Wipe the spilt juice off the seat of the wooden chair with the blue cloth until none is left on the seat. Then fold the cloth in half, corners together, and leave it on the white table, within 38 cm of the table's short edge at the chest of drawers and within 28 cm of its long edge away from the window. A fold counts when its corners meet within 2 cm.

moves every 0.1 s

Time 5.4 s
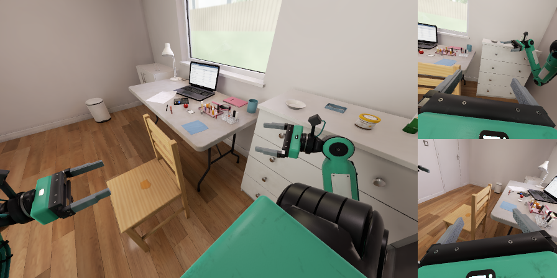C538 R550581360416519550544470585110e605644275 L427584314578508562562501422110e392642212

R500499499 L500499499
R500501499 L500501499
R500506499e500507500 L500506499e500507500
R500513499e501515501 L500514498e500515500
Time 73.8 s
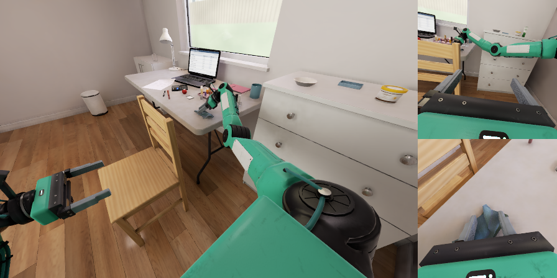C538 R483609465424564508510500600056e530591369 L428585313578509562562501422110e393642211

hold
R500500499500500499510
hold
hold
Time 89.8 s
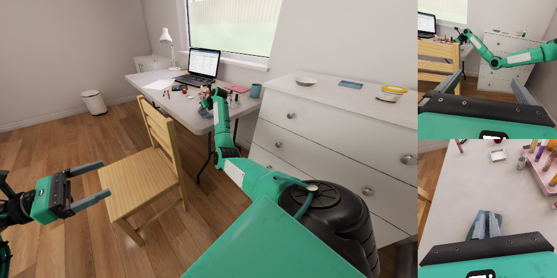C538 R487608474449564557575501566002e521612358 L428585313578509562562501422110e393642211

R502498500501500500495
hold
hold
hold
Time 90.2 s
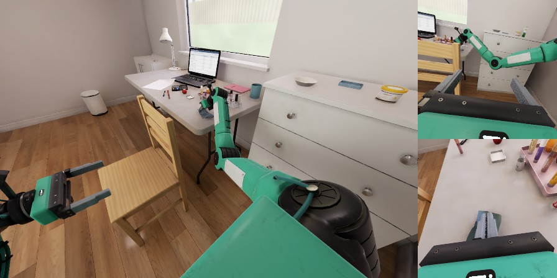C538 R488608474449564557575500566002e521612357 L428585313578509562562501422110e393642211

hold
hold
hold
hold
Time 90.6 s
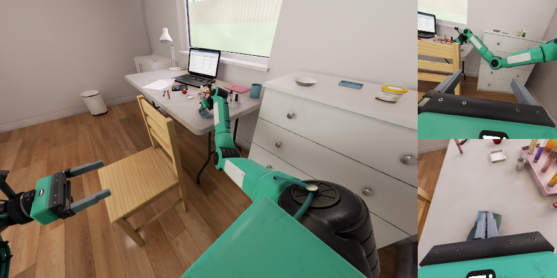C538 R488608474449564558575500566002e521612358 L428585313578509562562501422110e393642211

hold
hold
hold
hold
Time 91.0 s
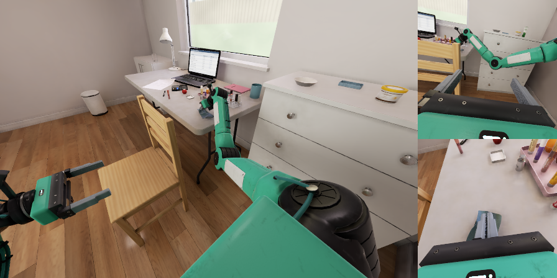C538 R488608474449564558575500566002e521612358 L428585313578509562562501422110e393642211

hold
hold
hold
hold
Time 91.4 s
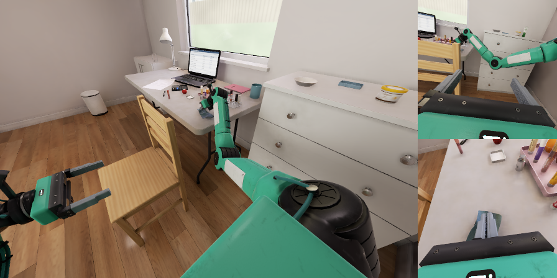C538 R488608474449564557575500566002e521612357 L428585313578509562562501422110e393642211

hold
hold
hold
hold
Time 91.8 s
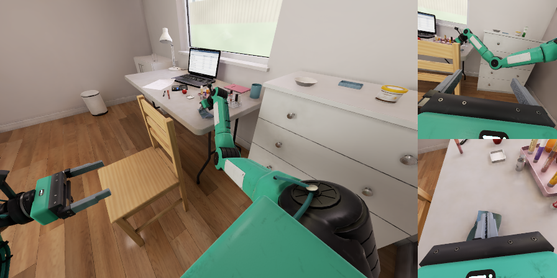C538 R488608474449564557575500566002e521612357 L428585313578509562562501422110e393642211

hold
hold
hold
hold
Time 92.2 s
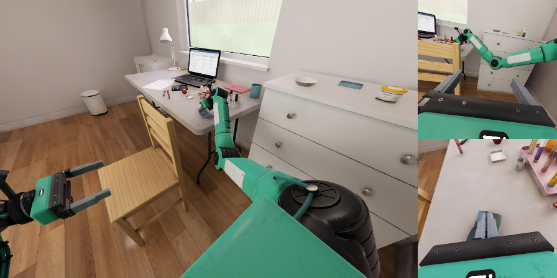C538 R488608474449564558575500566002e521612357 L428585313578509562562501422110e393642211

hold
hold
hold
hold
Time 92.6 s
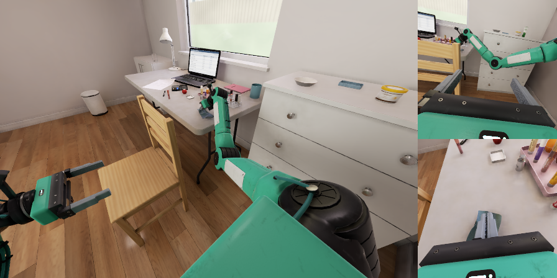C538 R488608474449564558575500566002e521612357 L428585313578509562562501422110e393642211

hold
hold
hold
hold
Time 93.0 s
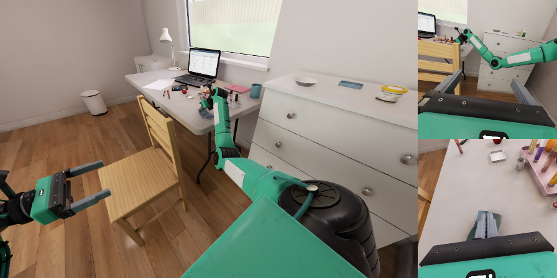C538 R488608474449564558575500566002e521612357 L428585313578509562562501422110e393642211

hold
hold
hold
hold
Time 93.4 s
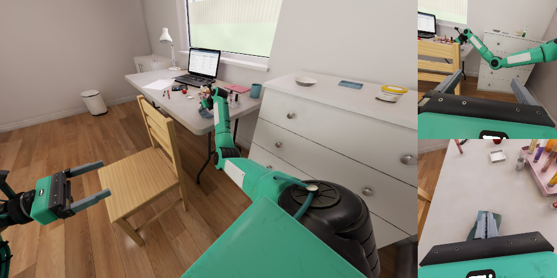C538 R488608474449564557575500566002e521612357 L428585313578509562562501422110e393642211

hold
hold
hold
hold
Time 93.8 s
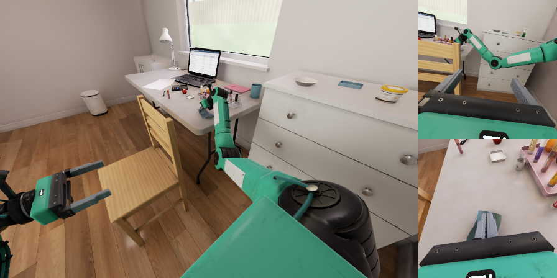C538 R488608474449564558575500566002e521612357 L428585313578509562562501422110e393642211

hold
hold
hold
hold
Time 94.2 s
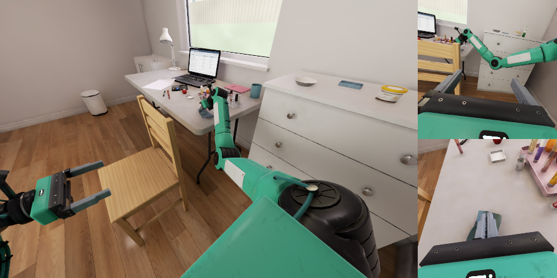C538 R488608474449564557575500566002e521612357 L428585313578509562562501422110e393642211

hold
hold
hold
hold
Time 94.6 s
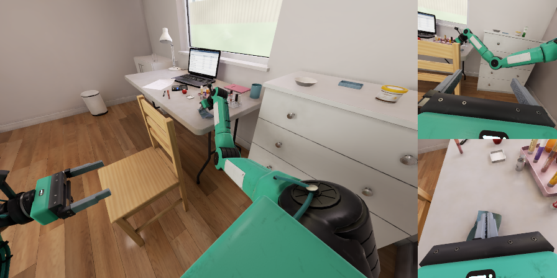C538 R488608474449564558575500566002e521612357 L428585313578509562562501422110e393642211

hold
hold
hold
hold
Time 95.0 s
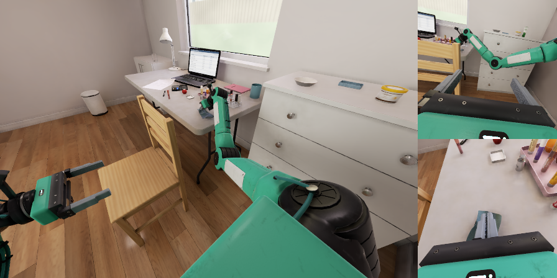C538 R488608474449564558575500566002e521612357 L428585313578509562562501422110e393642211

R503498496
R505498493
R506497492
R506497493
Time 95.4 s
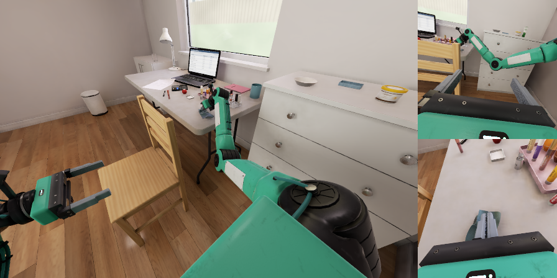C538 R490608472449564558575500566002e521614357 L428585313578509562562501422110e393642211

R504498495
hold
hold
R504496496
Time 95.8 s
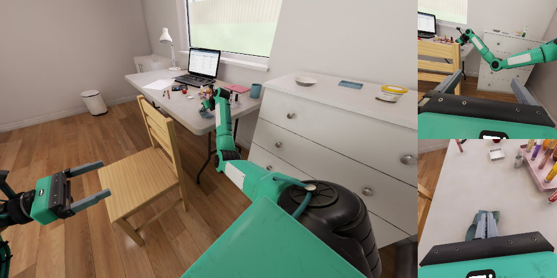C538 R490608471449564557575500566002e522615356 L428585313578509562562501422110e393642211

R508494493
R510494492
R509494492
hold
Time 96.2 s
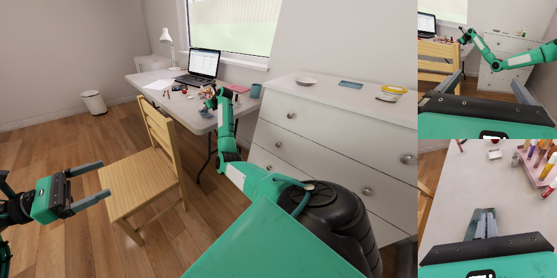C538 R494606468449564558575500566002e523617355 L428585313578509562562501422110e393642211

hold
R500499499
hold
R500498499
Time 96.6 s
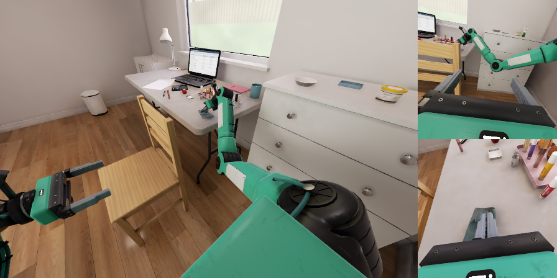C538 R494606468449564558575500566002e523617355 L428585313578509562562501422110e393642211

R495499501
R490501502
R488503503
R489503502
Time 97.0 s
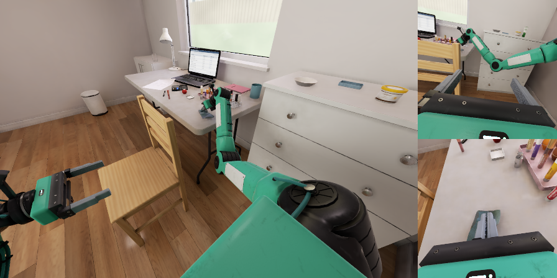C538 R491607469449564557575500566002e522616355 L428585313578509562562501422110e393642211

R493504500
R497505498
R499503498
hold
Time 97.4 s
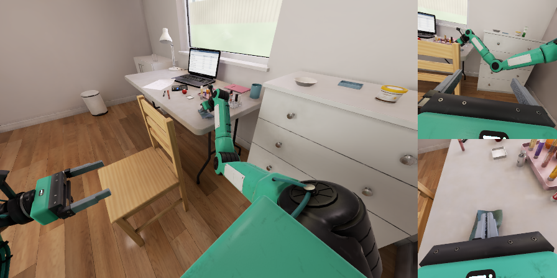C538 R489609469449564558575500566002e521617355 L428585313578509562562501422110e393642211

hold
hold
R503501501499500500511
R505501503499500500524
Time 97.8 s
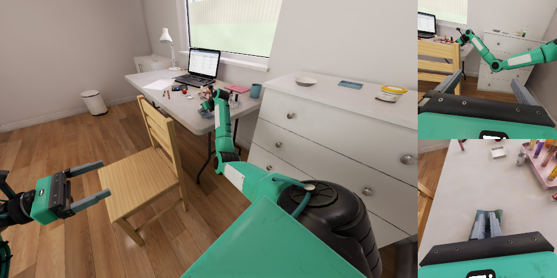C538 R490609470449564557575501566022e521616355 L428585313578509562562501422110e393642211

R507500505
R507500505500500499512e507496504
R507500505
R506499504
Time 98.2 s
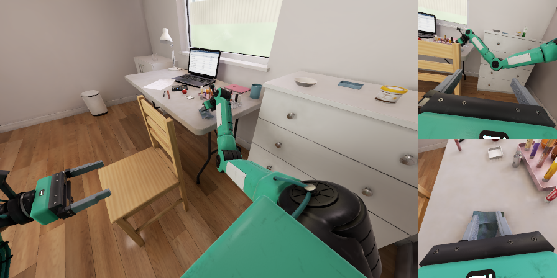C538 R492609472449564557575500566037e523615357 L428585313578509562562501422110e393642211

R505490501
R504481497500500500505
R507476488
R511479477500498500509
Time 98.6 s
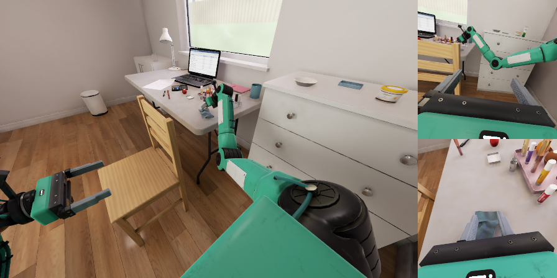C538 R495602469449565557575500566051e524613358 L428585313578509562562501422110e393642211

R516484466500497500500
R520489458500496500508
R522490454500496500500e511524485
R522490454500496500507e512522486
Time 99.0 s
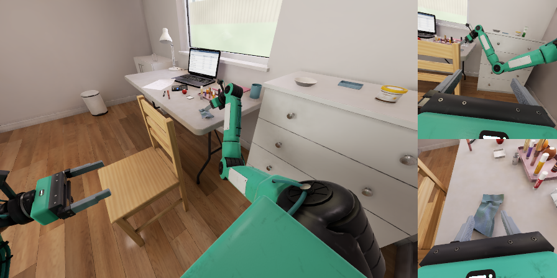C538 R503597452446564555571500570066e526622352 L428585313578509562562501422110e393642211

R521491457500496500500
R518493461499496500503
R514494471499497500500
R510495480
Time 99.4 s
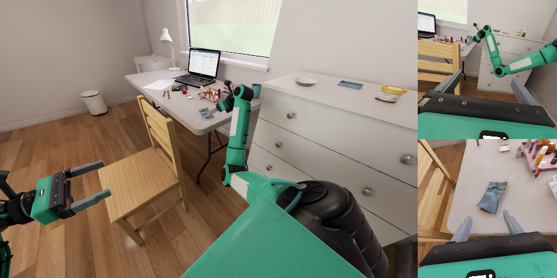C538 R510595438444564552568500573069e529628348 L428585313578509562562501422110e393642211

R505497489
hold
R500499498500499500500
hold
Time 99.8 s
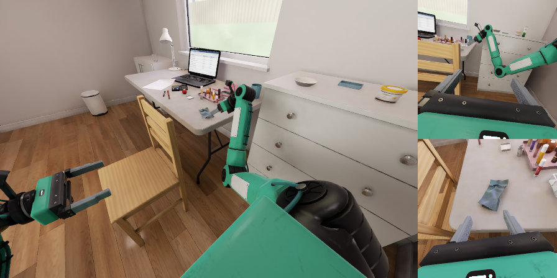C538 R511595436444564552568500574069e530629348 L428585313578509562562501422110e393642211

hold
R494502505500504500482
R486506512500508500460
R478510517500511500460
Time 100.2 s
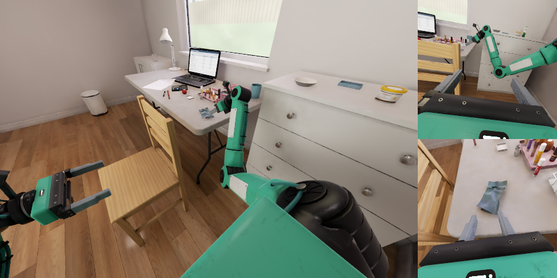C538 R507597440447565555573501568035e528629347 L428585313578509562562501422110e393642211

R476512520501513500460e485503493
R478513519501512500472e487503493
R483514515500510500500
R489515509500506500500
